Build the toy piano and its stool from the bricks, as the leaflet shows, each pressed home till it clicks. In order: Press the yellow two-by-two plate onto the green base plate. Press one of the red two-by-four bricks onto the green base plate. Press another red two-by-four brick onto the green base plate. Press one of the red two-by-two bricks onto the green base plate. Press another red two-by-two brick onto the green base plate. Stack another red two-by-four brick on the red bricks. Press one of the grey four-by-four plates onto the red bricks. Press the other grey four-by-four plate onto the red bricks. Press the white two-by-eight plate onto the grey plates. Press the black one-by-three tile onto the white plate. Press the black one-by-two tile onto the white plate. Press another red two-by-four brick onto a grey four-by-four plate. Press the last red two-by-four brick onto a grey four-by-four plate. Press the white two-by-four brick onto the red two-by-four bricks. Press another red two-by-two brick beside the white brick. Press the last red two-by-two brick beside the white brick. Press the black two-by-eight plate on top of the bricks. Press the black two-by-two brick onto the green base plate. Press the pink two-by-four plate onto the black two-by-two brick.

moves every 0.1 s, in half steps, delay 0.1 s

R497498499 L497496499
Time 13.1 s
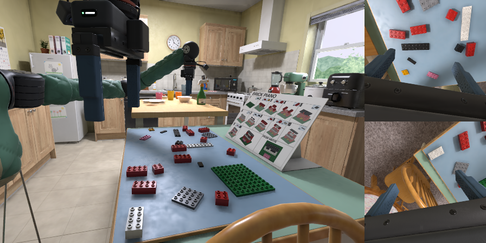C513 R474513317500600500513500599110e433512211 L509518488500600500487500401110e407515541

Re500490500
Re491464491
Re484446485
Re484448485
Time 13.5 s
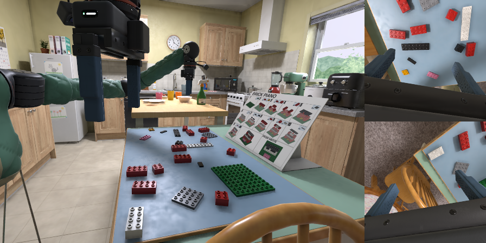C513 R474513317500600500513500599110e432508210 L509518488500600500487500401110e407515541

Re487448491
Re484444490
Re482444491
Re484446494
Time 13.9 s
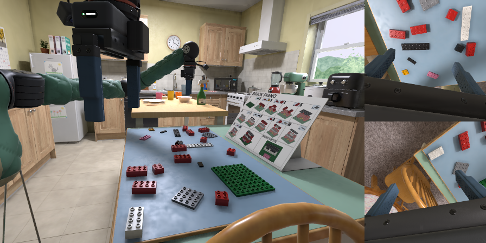C513 R474513317500600500513500599110e427496207 L509518488500600500487500401110e407515541

Re482442495
Re484444499
Re487454500
R496496497
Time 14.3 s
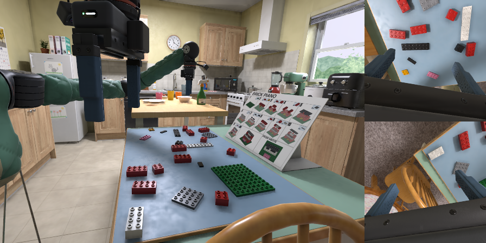C513 R474513317500600500513500599110e422483205 L509518488500600500487500401110e407515541

hold
L498496496
R499498498
hold
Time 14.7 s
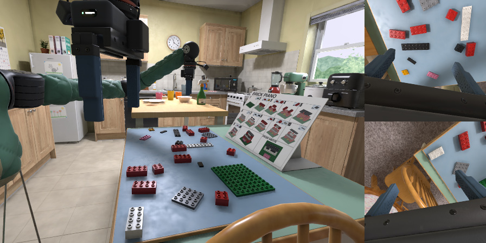C513 R474513317500600500513500599110e421480205 L509518488500600500487500401110e407515541

L497496499500500500460
L489502501500506500460
L478514506500514500460
L458530514500524500460
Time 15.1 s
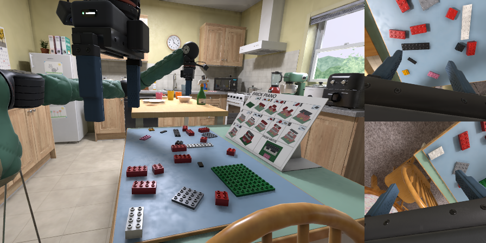C513 R474513317500600500513500599110e421480205 L508519488500600500484500401074e406515541

L440544523500532500471
L426554527500538500500
L421560529500538500500
L420562528500538500500
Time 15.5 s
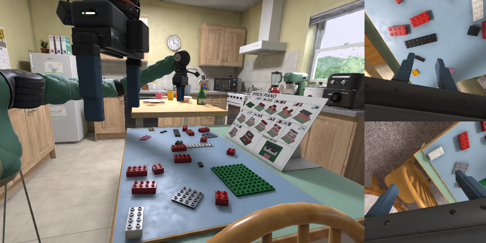C513 R474513317500600500513500599110e421480205 L496529493500600500462500408041e392515547

L423560529500538500500
L425560528500538500500
L421562529500538500500
L421562529500538500500
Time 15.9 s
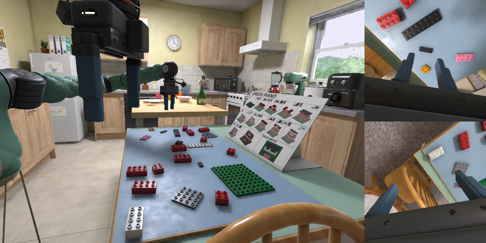C513 R474513317500600500513500599110e421480205 L480543499500600501439500421041e371510553

L421560529499538498500
L425560528500538500500e421474503
L426562527500538500500
L434562523498538501500
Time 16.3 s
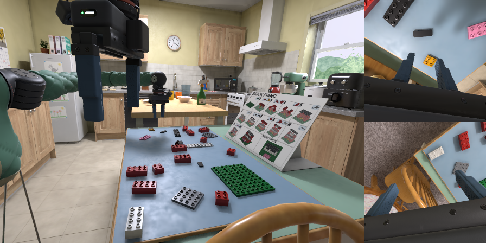C513 R474513317500600500513500599110e421480205 L465556506500600501419500441041e350502555

L445556520500536500500
L464544513500526500500
L480532505500514500500
L492518502
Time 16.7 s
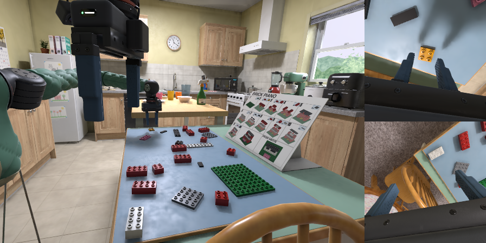C513 R474513317500600500513500599110e421480205 L455568510500600500409500460041e338497555

hold
hold
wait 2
L496496497
L496494497
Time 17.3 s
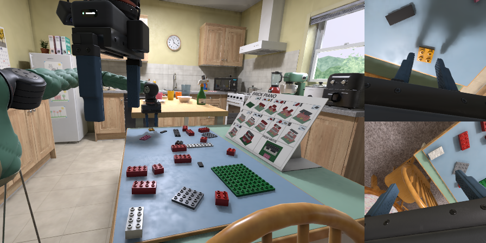C513 R474513317500600500513500599110e421480205 L455569510500600500408500461041e337496554

hold
hold
hold
L499506498500498500500
L499516498
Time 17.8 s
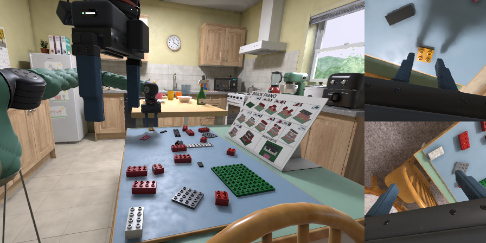C513 R474513317500600500513500599110e421480205 L455569510500600500408500461041e337496554

L499520498500498500500
L497516499
L497508499
hold
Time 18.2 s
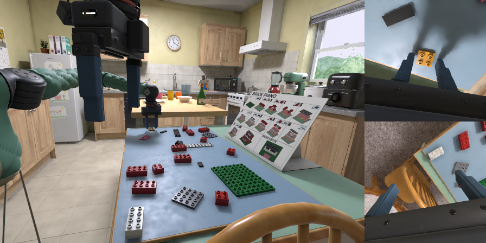C513 R474513317500600500513500599110e421480205 L455573510500600500409500459041e338496555

hold
L499496498500500500460
hold
hold
hold
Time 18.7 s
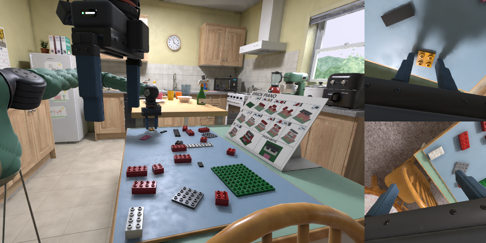C513 R474513317500600500513500599110e421480205 L455574510500600500409500459037e338496555

hold
hold
R496502506500498500460 L498488496
R494512519500496500460 L500472496
R490528538500494500460e529506528 L511456481
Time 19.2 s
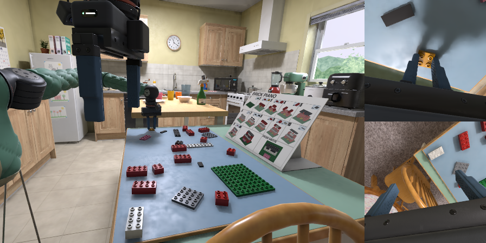C513 R474513318500600500512500599110e421480205 L455573510500600500409500459024e338496555

R488546562500492500460e542510542 L528444457
R485560579500490500461e553514554 L544450434500502500500
R485566587500490500500 L555468420
R481566589502490499500 L561482410500504500500
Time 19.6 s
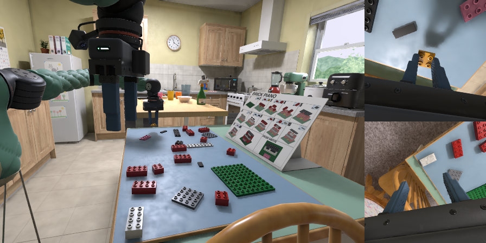C513 R472522329500600499507501600055e429482212 L460564502500600500409500460024e345500555

R481566589502488499500 L562490408
R481566589502488499500 L562494408
R480566592502490499500e558528583 L563494405500502500500
R481566589502490499500 L562496408
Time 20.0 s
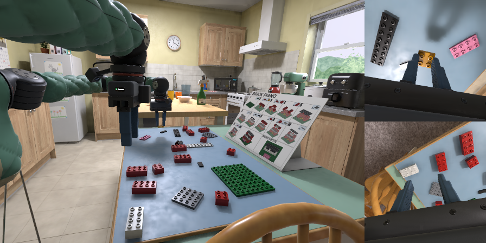C513 R470537348500600500499500600048e441487226 L473562484500600500408500461024e368510554

R481566589500490500500 L562494408500504500500e626550466
R481568589500490500500 L563496410e619542462
R484566586502490499500 L564494407501504497500
R484564572502490499500 L562496408
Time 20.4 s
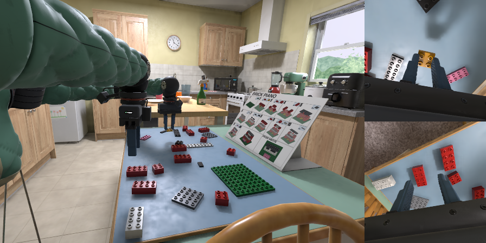C513 R467551367500600499492501600048e451492242 L486562465499600500407499463024e392519547

R487556555502490499500 L561494406499502498500
R490546538502492499500 L560494409500502500500
R494534521 L562494408
R495518507 L564494407499504498500
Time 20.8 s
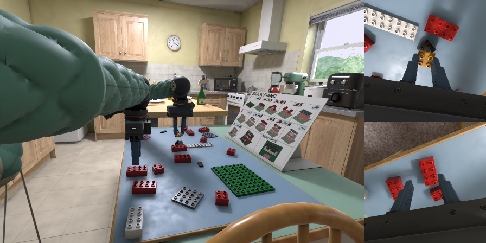C513 R465563380500600500486500599048e457500254 L499561447499600500406499465024e413527537

R496506500 L560496409
L560496409e594518423
L562496408502502499500e592514420
L564494411502504499500e585514419
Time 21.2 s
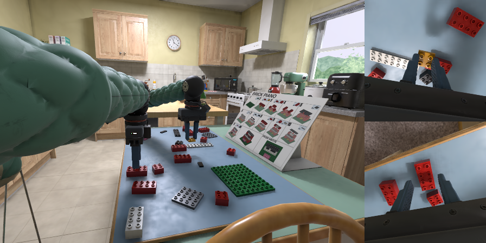C513 R464566381500600500485500599048e458501255 L512561427500600500406499466024e433532522

L564494407e584514412
L561494410499502498500e576508414
L561496410499502498500
L562494408499504498500
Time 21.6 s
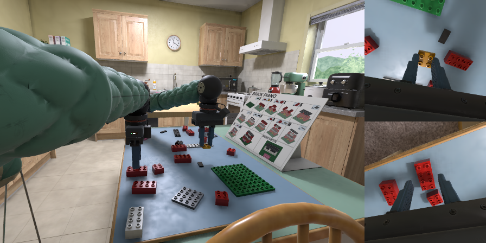C513 R465566381500600500485500599048e458501255 L525561409499600500405499468024e449533506

L562496408
L559498411499502498500
L561504410499502498500
L554514423
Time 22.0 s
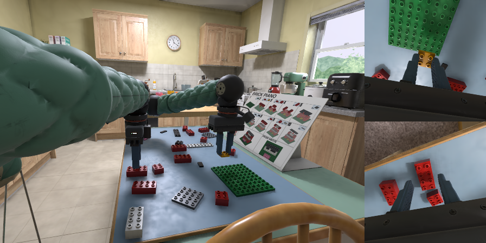C513 R464566381500600500485500599048e458501255 L538561390499600500405499470024e462533487

L542528440501502497500
L524534462
L511530481500502500500
L503518492
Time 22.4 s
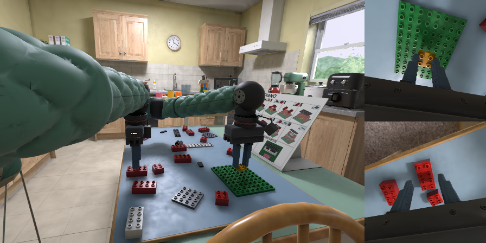C513 R464566381500600500485500599048e458501256 L547566378500600500404500471024e468535473

L499506498
hold
hold
hold
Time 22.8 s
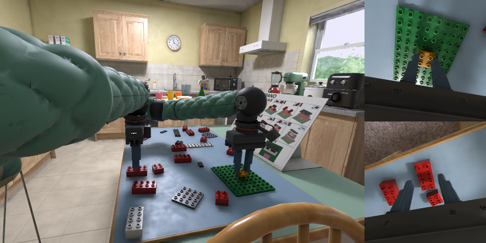C513 R464566381500600500485500599048e458501256 L547569376500600500404500472024e468536472

hold
hold
R497496499 L496496500
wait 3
R497508499500498500500 L498506501
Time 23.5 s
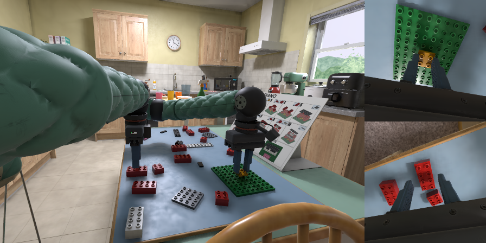C513 R464566381500600500485500599048e458501256 L547569377499600500404499472024e468536473

R497520499 L497514504
R497528499 L498512505e502504495
R497524499 L498502505
R497516499 L496496500
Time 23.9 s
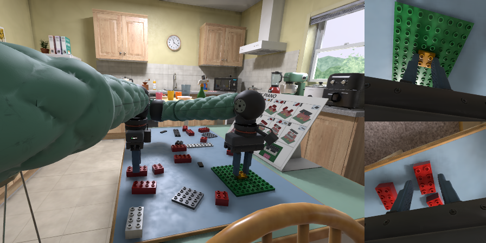C513 R464571381500600500484500599048e458503256 L547571378499600500404499472024e468537473

R497508499499500498460 L495496494
R497502499499500498460 L497498495
R497498499500500500460 L501498497
R499498498500500500469 L502506499
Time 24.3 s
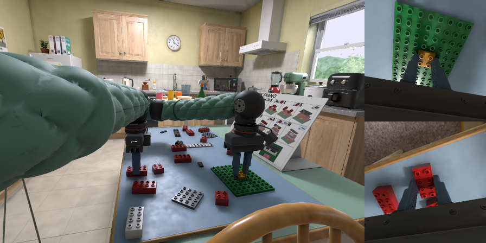C513 R464573381500600500484500599031e458505256 L547571378499600500404499472024e468537474

R499498498 L499514498
L497516499501500497500
hold
L497504499
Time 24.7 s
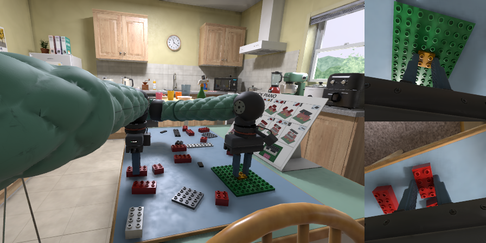C513 R464573381500600499484501599030e458505256 L547572378500600500404500472025e468537474

L497498499
hold
L497496499
hold
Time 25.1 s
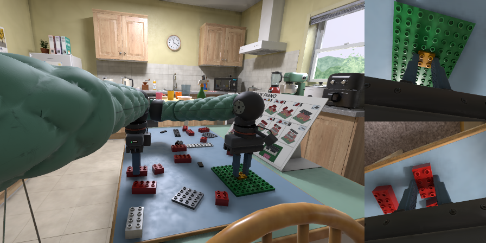C513 R464573381500600500484500599030e458505256 L547572378500600500404500472024e468537474

hold
L497496499500500500515
L497496499500500500509
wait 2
R497488499 L498488501
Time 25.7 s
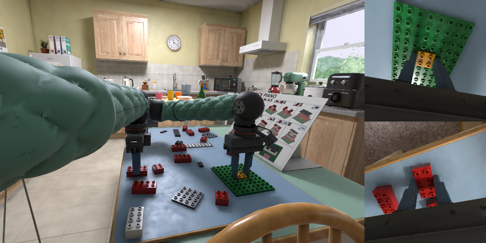C513 R464573381500600500484501599030e458505256 L547572378500600500404500472033e468537474

R497472499 L496474506
R504448498500502500500e498476501 L489462528
R513428498500506500500e496464497 L478458560
R532422498500516500500 L469466588
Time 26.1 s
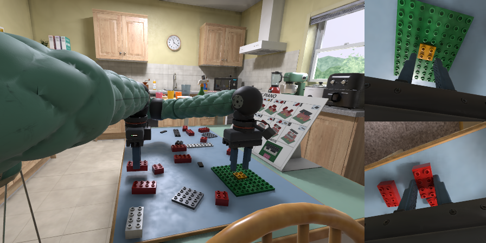C513 R465566381500600500485500599030e458502256 L546568382500600500404500472033e467536476

R554436496500528500500 L467478601
R576456492500538500500 L467490605501500502514
R586480489500540500500 L467492605e450496575
R590498489502540499500 L464494604e447494574
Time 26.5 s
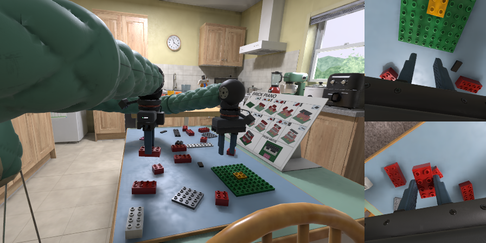C513 R477555380500600499506501600030e457495256 L540564402500600500404500472044e458534492

R591506491502540499500 L465492606500502500500e443494574
R587508491499538498500 L464494604
R590508492499538498500 L465492606
R591508491499540498500 L465492606
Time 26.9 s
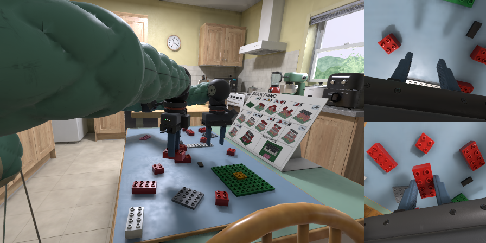C513 R496556378499600500533501594030e458496257 L533563425500600500404500473047e446532509

R590508492501540497500 L466492603
R590506492501538497500e511508537 L464494604
R590506492501538497500e512512539 L464494604
R590506492499538498500e513516545 L466492603
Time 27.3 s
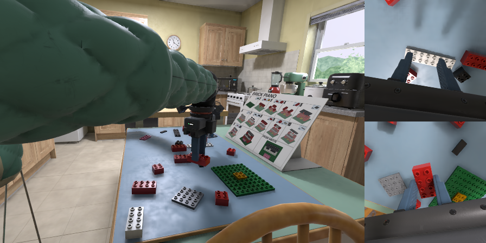C513 R515558377499600500558500582030e459497262 L527563446500600500404500473047e432530523

R591508491499540498500e514518551 L465492606
R590508492499540498500 L466494603500502500500
R590506492501540497500 L467492605e439484539
R590508492501540497500 L465492606e436478538
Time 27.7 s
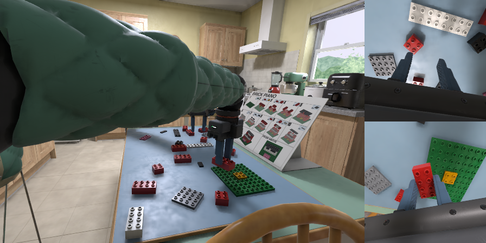C513 R534561375499600499579501562030e461498269 L521562469500600500404500474047e417527535

R587510491501538497500 L466494599
R581516492499536498500 L468500591
R573522494499536498500 L473508577
R554524496499528498500 L481516556
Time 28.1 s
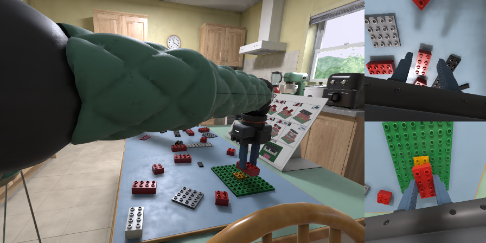C513 R552564373499600500592501538030e464501280 L515562489500600500404500474047e402522543

R531522496501516497500 L488518530
R510514497 L494512512
R501506497 L496504502
hold
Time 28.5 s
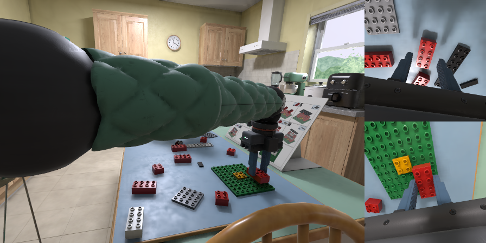C513 R558568372500600500596500528030e465504285 L513566495500600500404500474047e397521545

hold
hold
R493506499 L497508499
R488514499 L497520499
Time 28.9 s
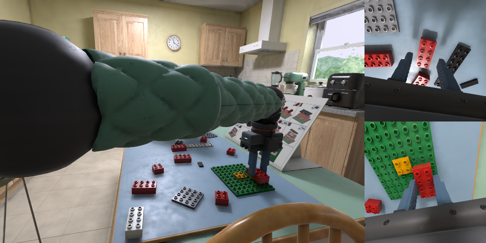C513 R558568373500600500596500529030e465505286 L513566495500600500404500474047e396521545

R487510500 L499526498
R491500500 L499522498
R496498497 L499516498
R500498496 L497508499500500500460
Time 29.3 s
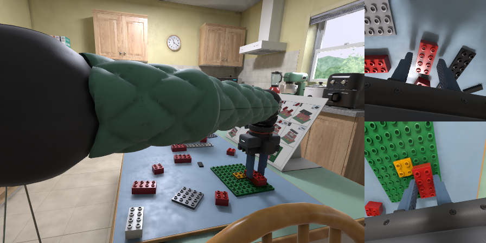C513 R557570373500600500596500529030e465505284 L513572495500600500404500474047e396522545

R499498498 L497500499500500500460
R499500503 L497496499500500500460
R498510501 L499496498500500500461
R497522499
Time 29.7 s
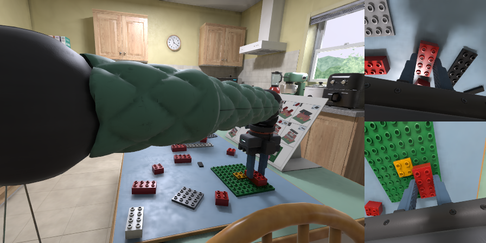C513 R557570373500600500596500529030e465506285 L513573495500600500404500474030e396523545

R497526499
hold
R497510499
R497500499
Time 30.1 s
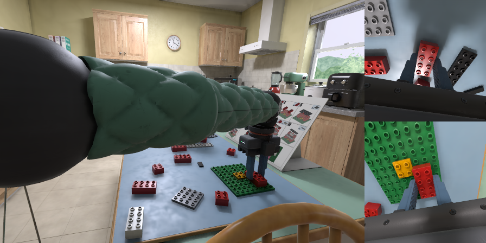C513 R557571373501600500596499529030e465506285 L513573495500600500404500474030e397523545

R497498499
L497494499502500499500
hold
hold
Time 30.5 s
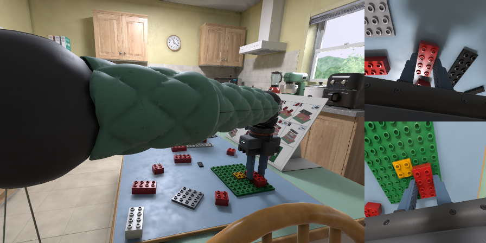C513 R557571373500600500596500529030e465506285 L513573495500600500403500474030e396523545

hold
hold
hold
L498496496
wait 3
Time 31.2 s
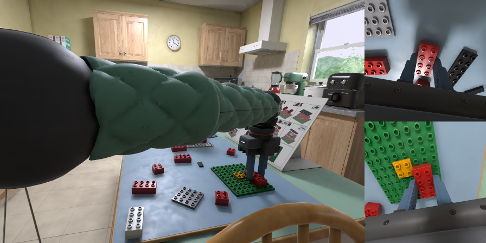C513 R557571373500600500596500529030e465506285 L513573495500600500403500474030e396523545

R497498499500500500514
R497498499500500500509
hold
hold
hold
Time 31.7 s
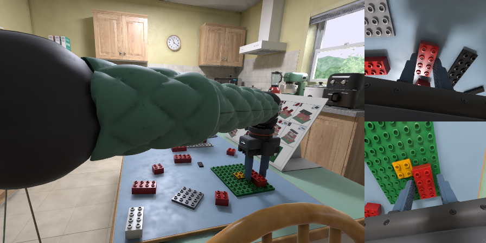C513 R557572373500600500596500529039e465506285 L513573495500600500403500474030e396523545

hold
R496486497 L498486496
R493472499 L500472496
R485460501500498500500 L505456482
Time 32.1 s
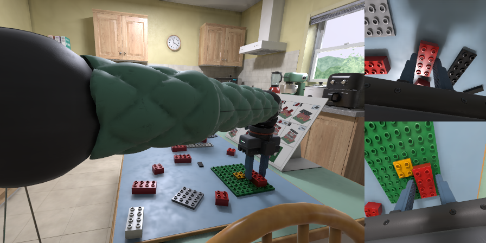C513 R557570373500600500596500529039e465506285 L513572495500600500403500474030e396523545

R472456502500492500500 L511446463
R459460502500482500500 L519452444
R451468504500470500500 L524464431e565514469
R444478505501464502508 L528480424e568512467
